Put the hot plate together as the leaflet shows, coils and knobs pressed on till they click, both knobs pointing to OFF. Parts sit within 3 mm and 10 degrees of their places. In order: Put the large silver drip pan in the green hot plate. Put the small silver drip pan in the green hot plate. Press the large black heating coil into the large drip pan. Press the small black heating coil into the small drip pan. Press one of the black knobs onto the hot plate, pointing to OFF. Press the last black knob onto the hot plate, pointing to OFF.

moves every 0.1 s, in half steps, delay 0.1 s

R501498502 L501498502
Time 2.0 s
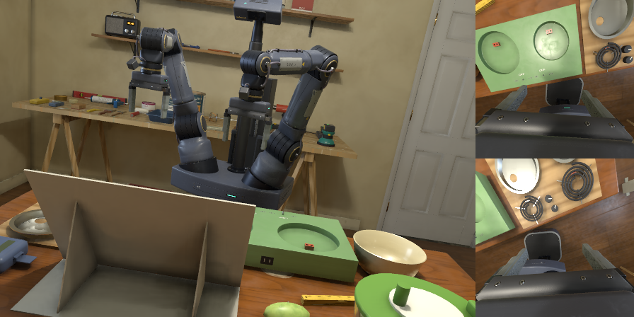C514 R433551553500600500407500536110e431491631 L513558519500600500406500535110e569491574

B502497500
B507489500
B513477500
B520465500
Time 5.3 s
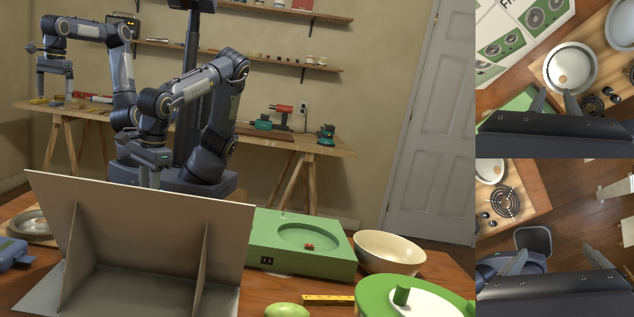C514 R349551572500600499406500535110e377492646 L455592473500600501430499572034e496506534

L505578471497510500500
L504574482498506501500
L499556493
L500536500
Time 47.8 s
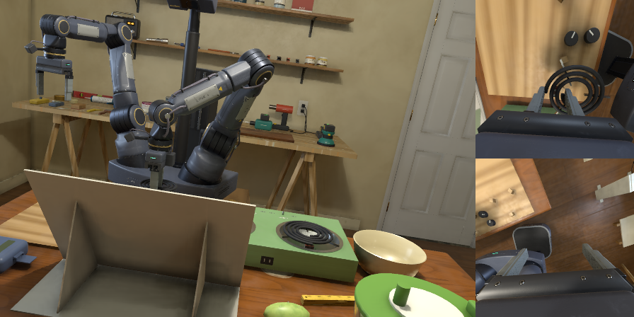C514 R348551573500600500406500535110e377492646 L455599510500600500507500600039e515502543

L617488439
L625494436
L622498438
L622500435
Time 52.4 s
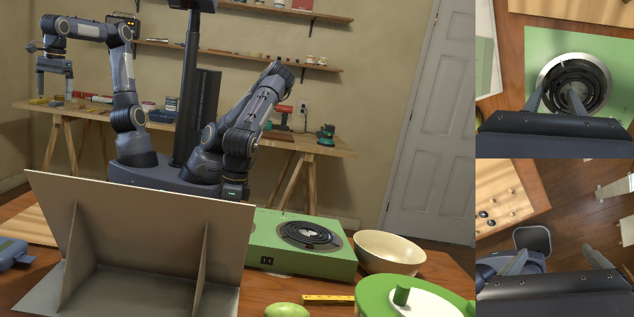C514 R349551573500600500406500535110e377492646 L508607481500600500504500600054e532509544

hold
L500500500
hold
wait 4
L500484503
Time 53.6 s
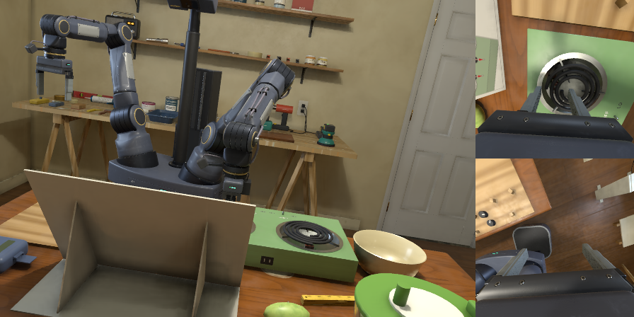C514 R349551573500600500406500535110e377492646 L508602482500600500504500600053e531507547

L425472551500478500500
L401484565500472500500
L385492574500466500500
L379498579500464500500
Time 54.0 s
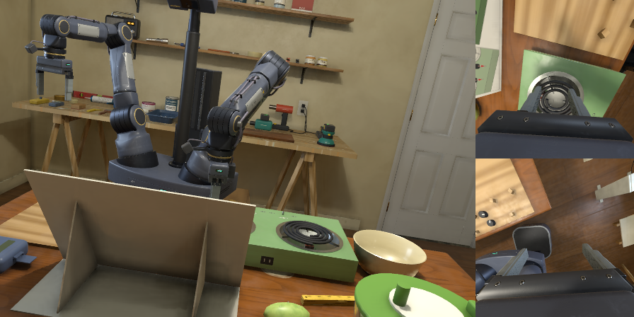C514 R349551573500600500406500535110e377492646 L494596490500600500489500599053e526501552

L379500579500464500500
L381498578501464502500
L381498578501464502500e464500477
L381498578501464502500e458502469
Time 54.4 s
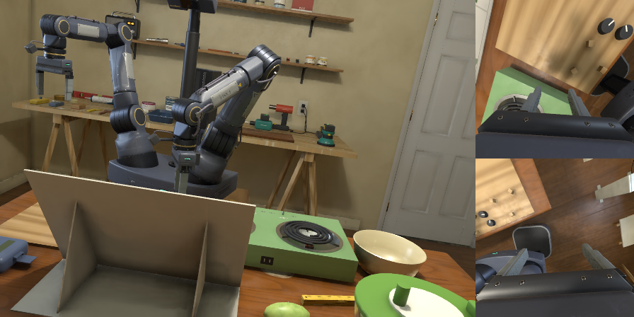C514 R348551573500600500406500535110e377492646 L468596506501600500464500593053e519498552

L379500579500464500500e445504465
L379504579500462500500e429506461
L384514575501464502500
L401528565500470503500
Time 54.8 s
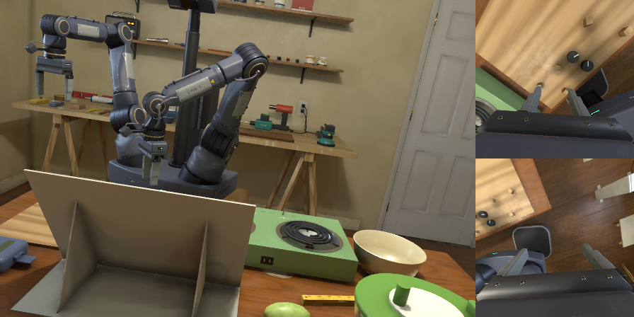C514 R348551573500600500406500535110e377492646 L443596522501600500441501581053e507499545

L419544553500476503500
L447562536501482502500
L469572522501490502500
L489560509
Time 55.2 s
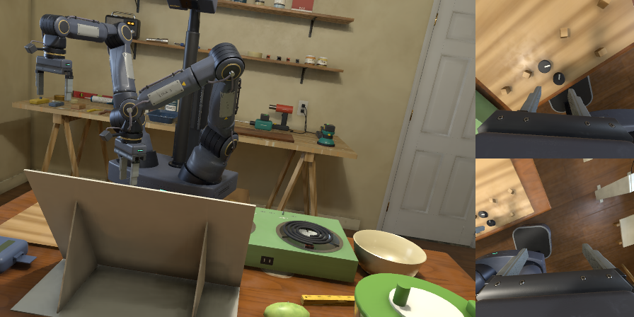C514 R348551573500600500406500535110e377492646 L426605533501600500428500569053e490503538

L497540502
L501520502
hold
hold
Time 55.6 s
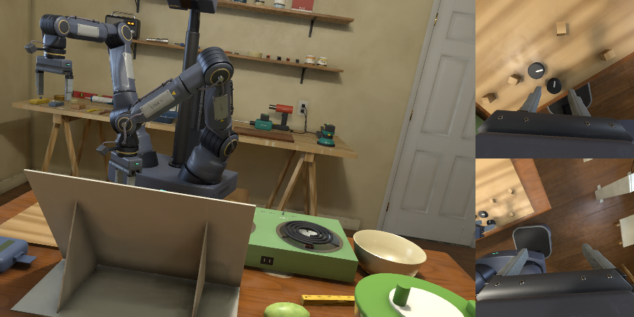C514 R348551573500600500406500535110e377492646 L424615534500600500427500568053e484506534

hold
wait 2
L504500499
hold
hold
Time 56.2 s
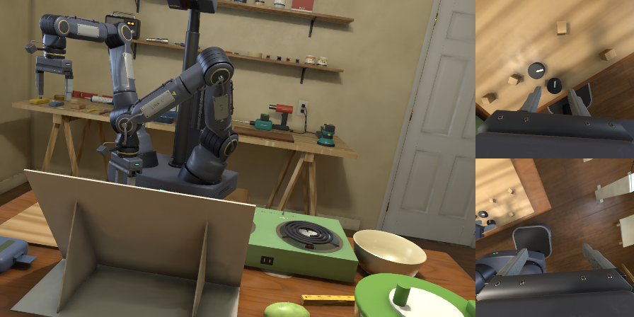C514 R348551573500600500406500535110e377492646 L425615534500600500427500568053e484506534

hold
L500506500500498500500
L500514500
L500524500
L501528502
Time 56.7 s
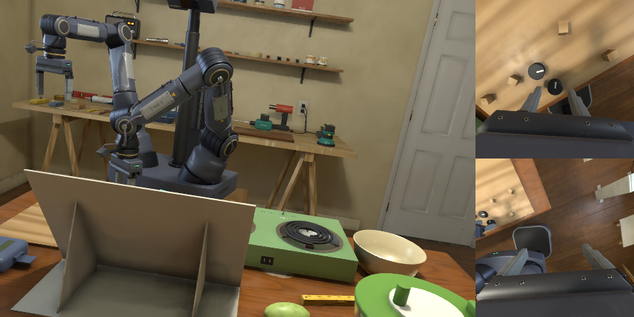C514 R348551573500600500406500535110e377492646 L424617534500600501426500567053e483507533

L503526500
L503520500
hold
L501504502
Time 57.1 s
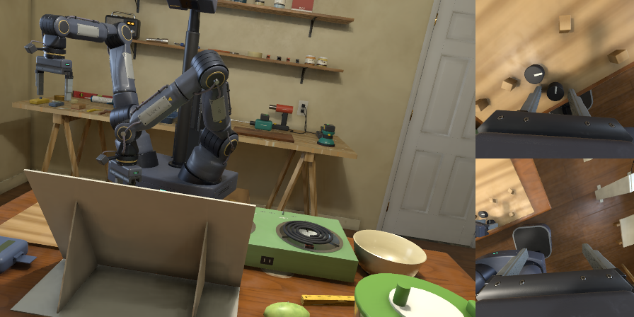C514 R348551573500600500406500535110e377492646 L425622534500600500426500567053e481509531

hold
L501500502500500500460
L501498502500500500460
L501498502500500500460
hold
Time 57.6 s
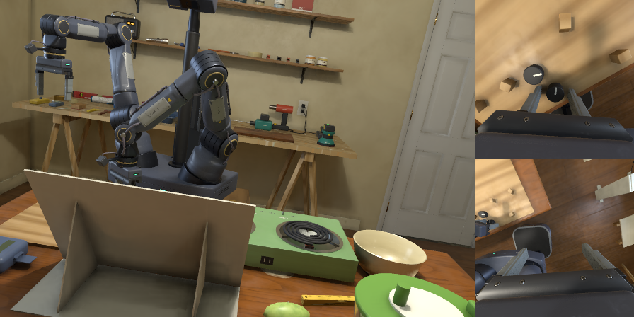C514 R348551573500600500406500535110e377492646 L424623534500600501426500567046e480509531

L500498500498500501461
hold
hold
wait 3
L503486500e509500498
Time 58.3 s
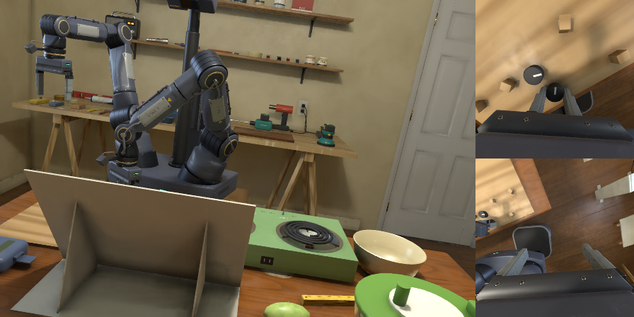C514 R348551573500600500406500535110e377492646 L424622534500600500426500567033e480509532

L503468500
L503440500
L507416499500498500500
L527406492502496499500
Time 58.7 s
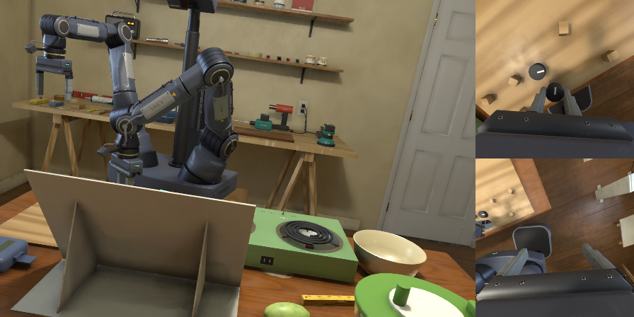C514 R348551573500600500406500535110e377491646 L425614534500600500426500567033e484506533

L549412482502492499500
L582438469500488500500
L612462458500482500500
L630484455500480500500
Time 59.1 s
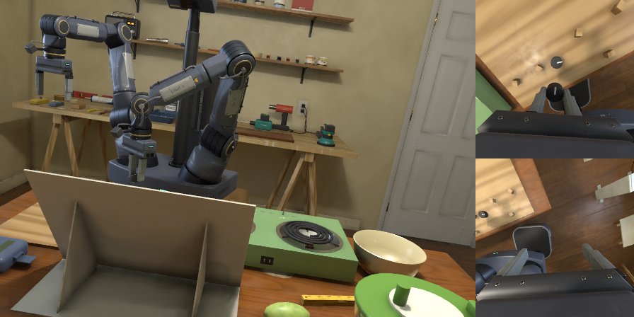C514 R348551573500600500406500535110e377491646 L437598529499600500422500562033e500499543

L635494455500478497500
L636500457500478497500
L637500461499478498500
L641500466499480498500
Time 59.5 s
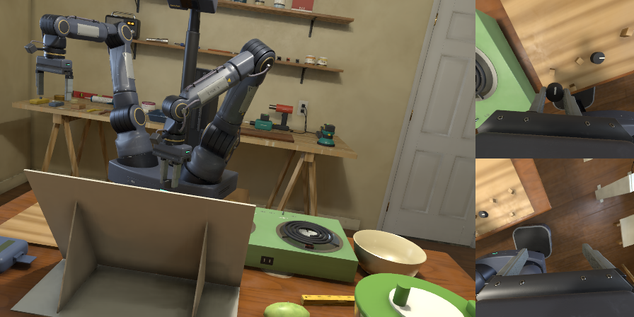C514 R348551573500600500406500535110e377491646 L465597519500600500413500549033e515495557

L640498475499480498500
L640500482500478500500
L640500487500478500500
L642498496499478498500
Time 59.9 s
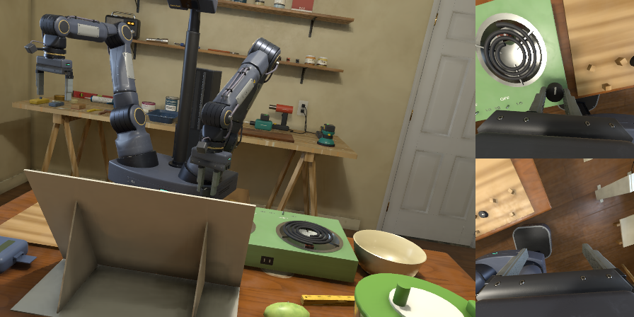C514 R348551573500600500406500535110e377491646 L494597514499600500406499535033e521492570

L643498505499478498500
L639498513500480497500
L642500519502480499500
L633502521499480498500
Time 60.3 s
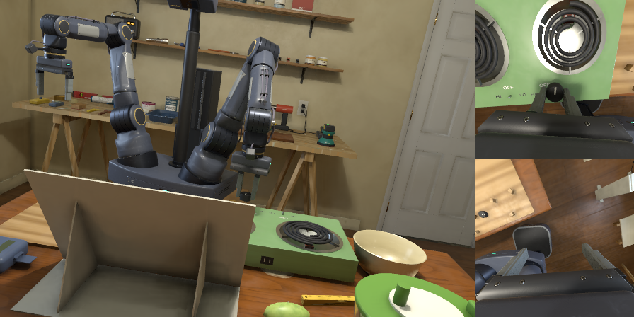C514 R349551573500600500406500535110e377491646 L523597516500600500402500521033e521491577

L620504521499482498500
L600512518500486497500
L574520513502490499500
L543526507500492500500
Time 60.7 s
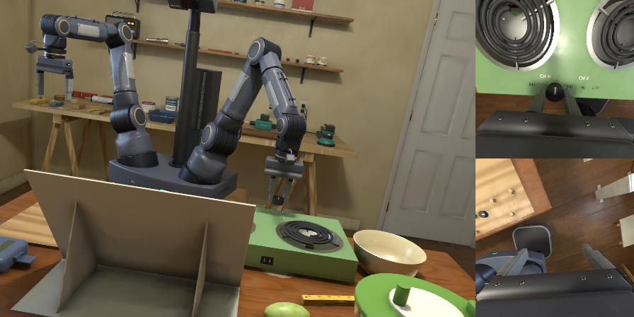C514 R349551573500600500406500535110e377491646 L547599520500600500400500509033e521491576

L524524504
L507514502
L501504502
hold
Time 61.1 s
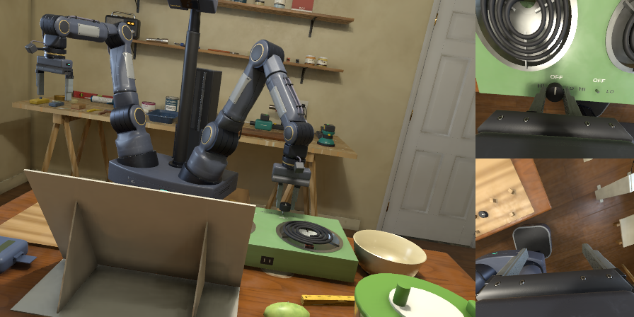C514 R349551573500600500406500535110e377491646 L551603520500600500400500506033e523493572

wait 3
L498500501
hold
hold
L498498501
hold
hold
L500502503
L498504504
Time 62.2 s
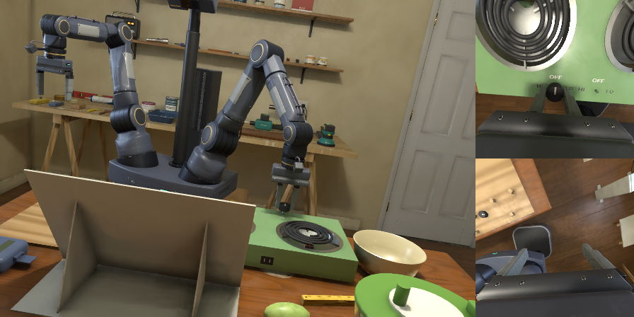C514 R349551573500600500406500535110e377491646 L551603520500600500400500506033e523493572

L498508504
L500510503
L501512502
L501510502
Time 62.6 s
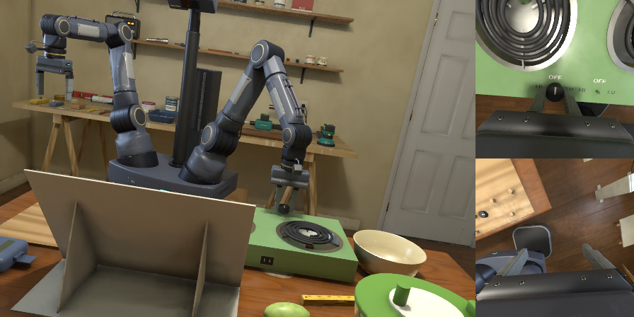C514 R349551573500600500406500535110e377491646 L551605521500600500400500506033e524493571

L501510502
L498510501
L498512501
L498512501
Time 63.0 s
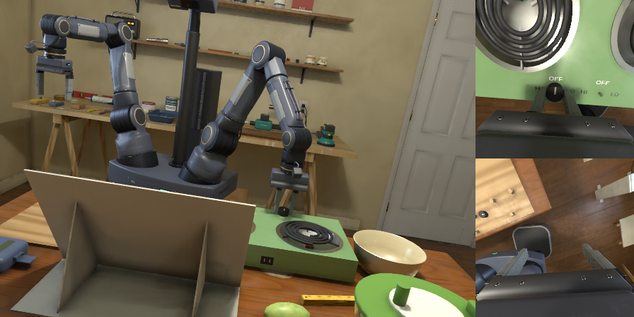C514 R349551573500600500406500535110e377491646 L551607521500600500400500506033e524493570

L500498500
hold
hold
hold
hold
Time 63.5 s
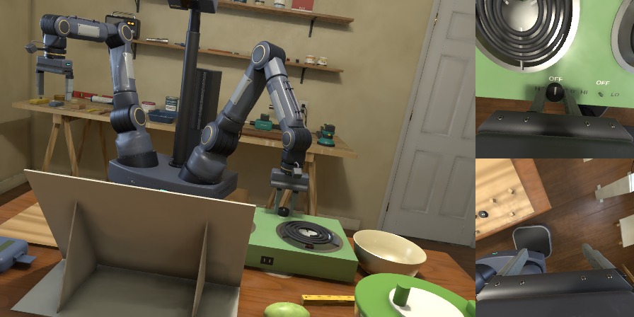C514 R349551573500600500406500535110e377491646 L551607521500600500400500506033e524494570

L498498501
hold
hold
hold
hold
L498498501500500500514
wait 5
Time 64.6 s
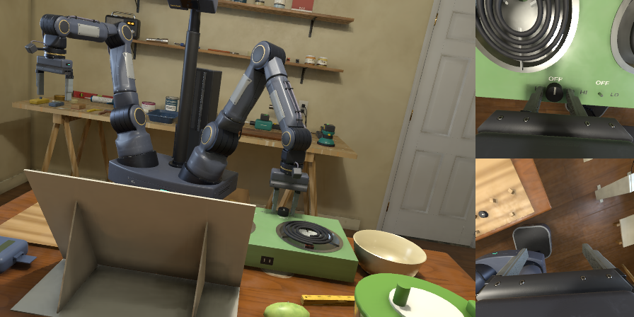C514 R349551573500600500406500535110e377491646 L550607521500600500400500506047e524493570

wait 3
L501486502
L498472501
L493458501
L482452499499502498505
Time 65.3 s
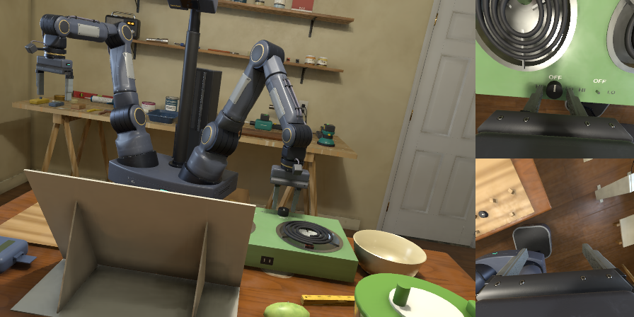C514 R349551573500600500406500535110e377491646 L550604521500600500400500506047e524493571

L451460493500506500500
L416472490500512500500
L386486485500516500500
L371494484500518500500
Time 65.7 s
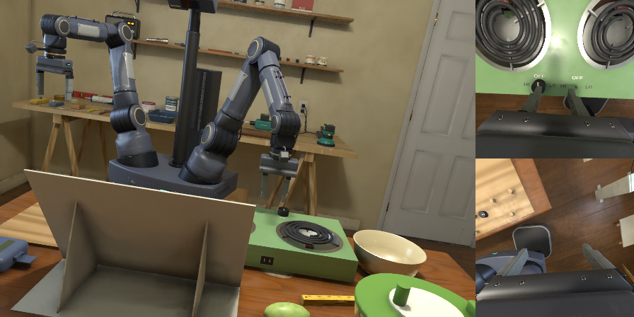C514 R349551573500600500406500535110e377491646 L538596519501600500401501512052e520491578

L364498485501518502500
L359498485501520502500
L362500489498520501500
L360500493498518501500
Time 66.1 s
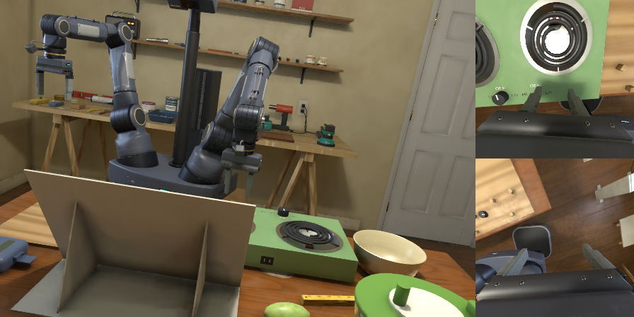C514 R349551573500600500406500535110e377491646 L509596515501600500403501526052e521491578

L361500497501518502500
L358500499501520502500
L360500503500520503500
L361498507500518503500
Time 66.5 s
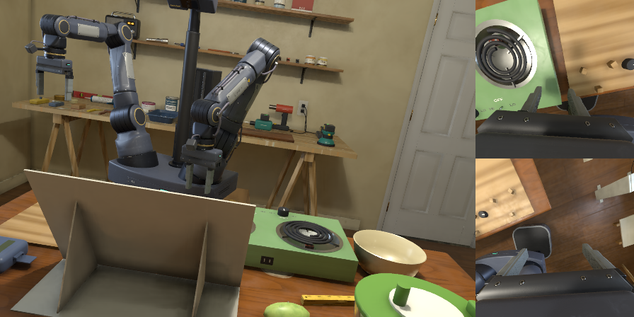C514 R349551573500600500406500535110e377491646 L480596514501600500408501539052e520492567

L363498516501518502500
L361500520500520500500
L365506522498518501500e435524424
L368514522500518503500
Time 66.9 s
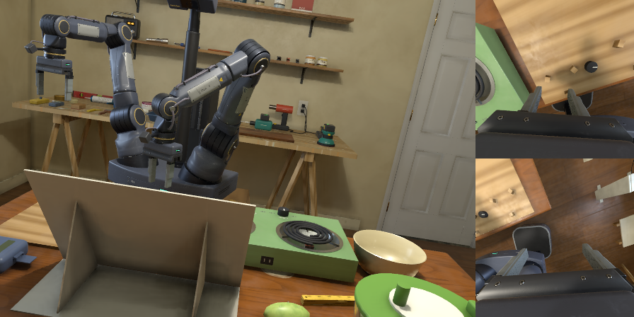C514 R348551573500600500406500535110e377491646 L451596517501600500414501551052e511496552

L385530521501516502500
L410546517500514500500
L440564511498508501500
L468572505500504503500
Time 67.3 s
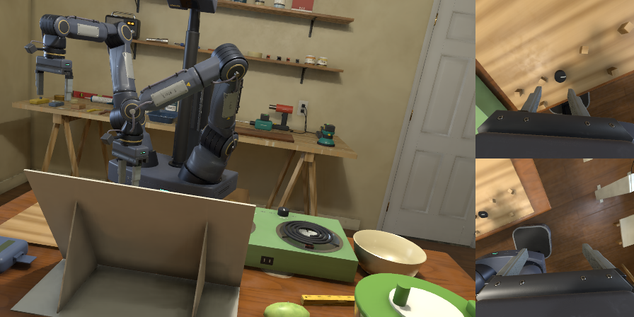C514 R348551573500600500406500535110e377491646 L429604521501600500420501560052e494502538

L490560503
L498538501
L501518502
L503506500
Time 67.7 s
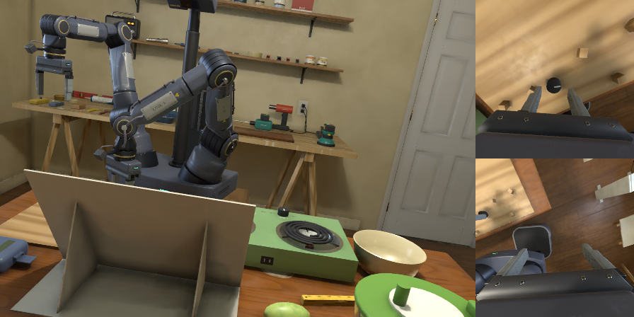C514 R348551573500600500406500535110e377491646 L426615521500600500420500561052e486507532

hold
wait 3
L504498502
L506498501
hold
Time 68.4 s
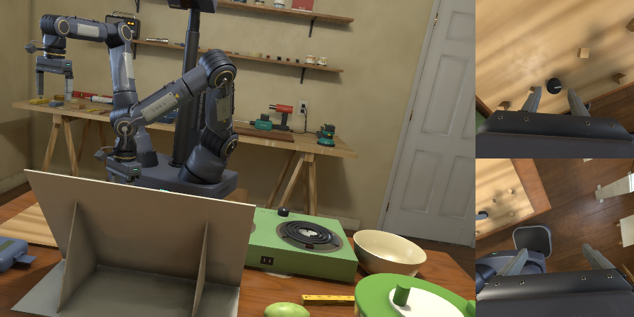C514 R348551573500600500406500535110e377491646 L426615521500600500420500560052e486507532

hold
hold
L500506500
L500514500
L500524500
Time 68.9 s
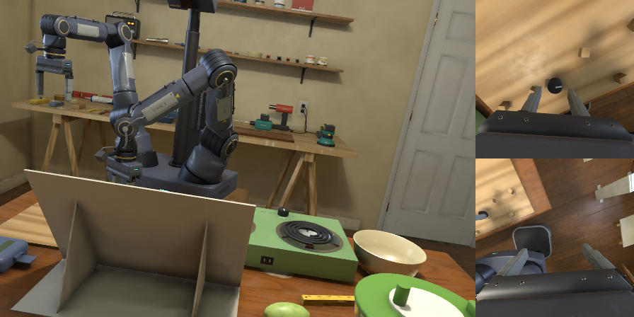C514 R348551573500600500406500535110e377491646 L426615521500600500420500560052e486507532

L503530500
L503526500
L503518500
L501510502
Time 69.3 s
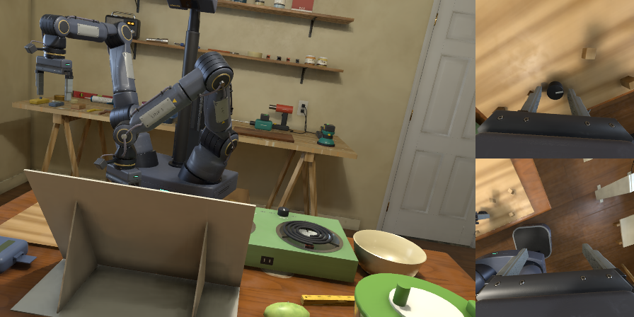C514 R348551573500600500406500535110e377491646 L426621521500600500420500561052e484510530

hold
hold
L501498502500498500460
L501498502500498500460
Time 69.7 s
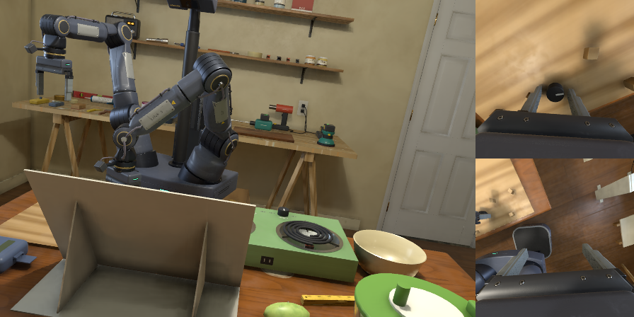C514 R348551573500600500406500535110e377491646 L426622521500600500420500560052e483510529

L500498500500500500460
hold
hold
L501498502500500500464
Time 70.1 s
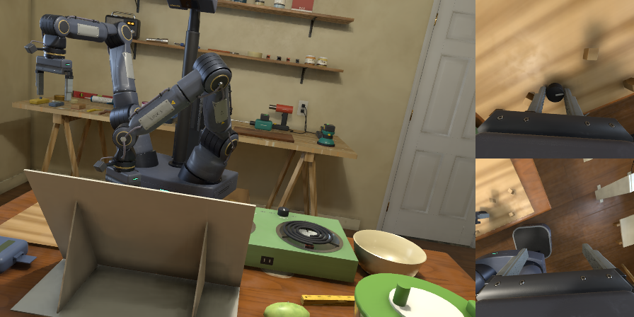C514 R348551573500600500406500535110e377491646 L426622521500600500420500560033e483510529

hold
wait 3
L503486500
L503468500
L504440502e530478519
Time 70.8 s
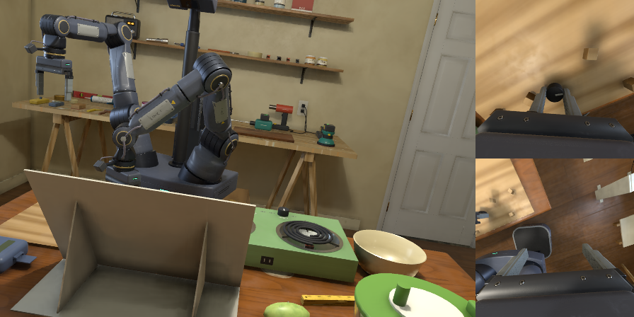C514 R348551573500600500406500535110e377491646 L426621521500600500420500560032e484510529

L508416501500496500500e542470531
L528404496500486500500e554462544
L551412491500472500500e563460552
L590436483500452500500
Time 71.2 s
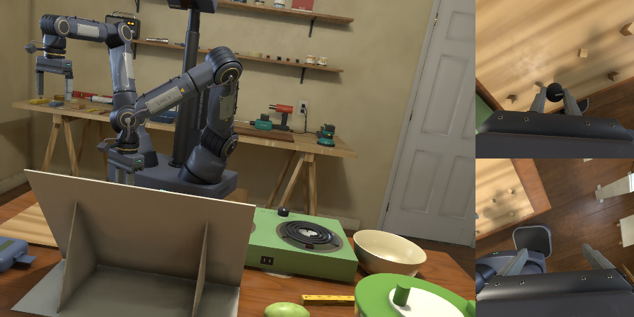C514 R348551573500600500406500535110e377491646 L429606520500600500418500557032e492504536

L620466478500438500500
L637486477500428500500
L644494479502422499500
L646498485500422497500
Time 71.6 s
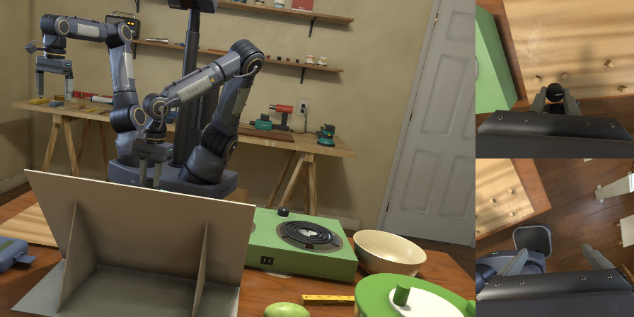C514 R348551573500600500406500535110e377491646 L451597516499600500402499519032e508496550

L645498491500424497500
L644500499499422498500
L642500506500424500500
L642498516500424500500
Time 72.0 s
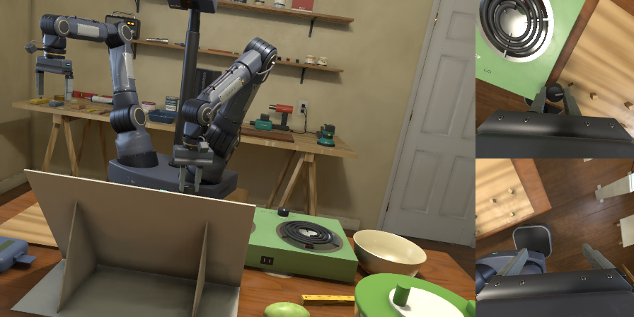C514 R348551573500600500406500535110e377491646 L481597514500600500407500463032e518492566

L642498523502424499500
L635502527500426497500
L622506527500434497500
L600512524499448498500
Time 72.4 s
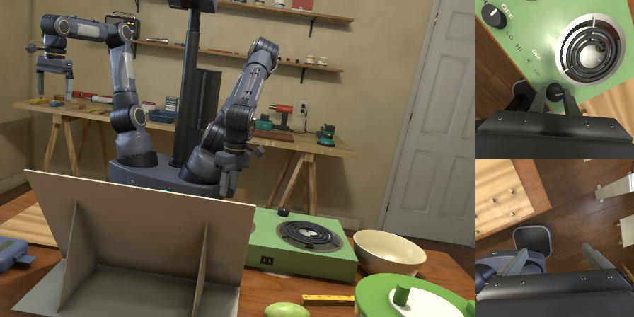C514 R349551573500600500406500535110e377491646 L509597518500600500439500421032e520490579

L574518516499462498500
L545524508502476499500
L525524506502486499500
L510516503
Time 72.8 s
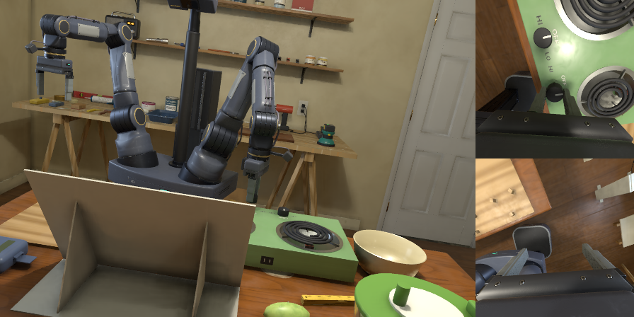C514 R349551573500600500406500535110e377491646 L526601522500600500466500406032e520490580

hold
hold
hold
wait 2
L498498501
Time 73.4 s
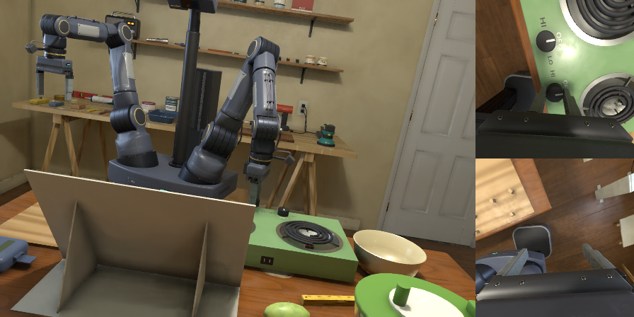C514 R349551573500600500406500535110e377491646 L527603522500600501468501405032e520491578

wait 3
L500500500498498501500
L499502498
L498506501498498501500
L498510501
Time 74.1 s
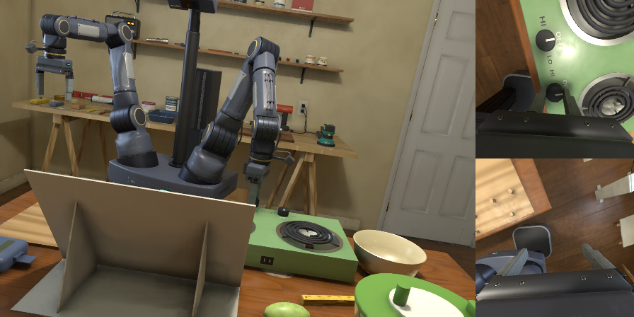C514 R349551573500600500406500535110e377491646 L527603522500600500469500405032e520491578

L501510502
L501510502
L501512502
L498512501
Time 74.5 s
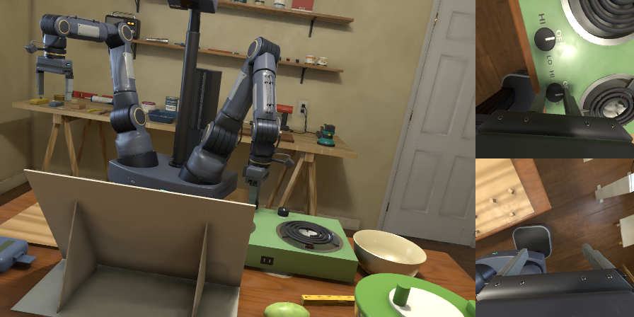C514 R349551573500600500406500535110e377491646 L527606522500600500469499405032e521491577

L500510500
L501510502
L501512502
L500500500
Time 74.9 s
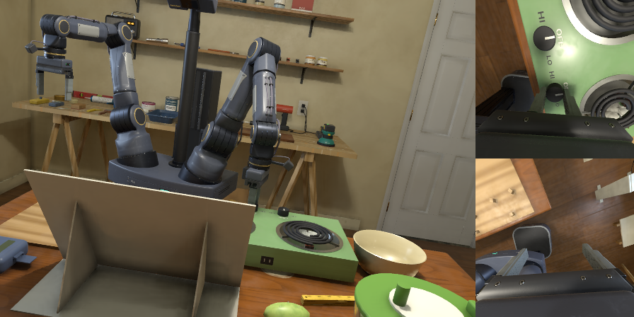C514 R348551573500600500406500535110e377491646 L527607522500600499469499405032e521491575

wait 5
L501498502
hold
hold
L500498500499500498514
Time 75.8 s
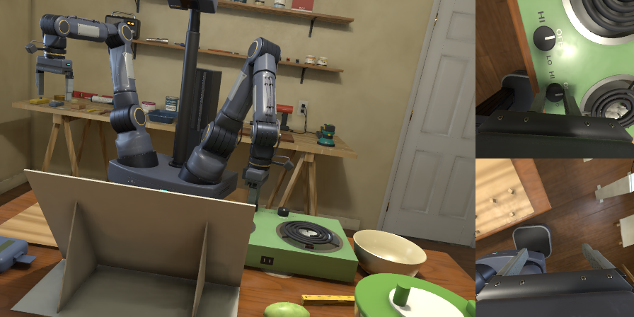C514 R349551573500600500406500535110e377491646 L527607522500600500469499405032e521491575

hold
hold
hold
hold
